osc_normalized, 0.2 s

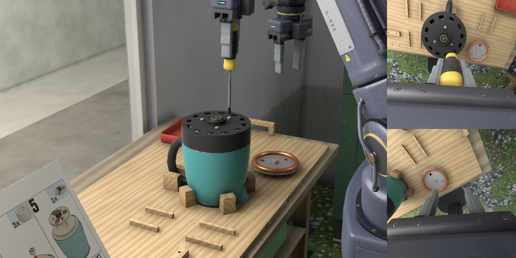R 426 -290 254, 0 0 -100, -43 -90 0, 50. L 469 -39 349, 2 1 -100, 7 -100 -1, 29. Base. Camera -36 1041 652, 45 -81 -38, -88 -48 -2

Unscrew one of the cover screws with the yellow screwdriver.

[0.000, 0.000, 0.000, 0.000, 0.000, 0.000, 0.09, -0.002, 0.005, -0.004, -0.001, 0.001, -0.698, 1.00, 0.000, 0.000, 0.000]
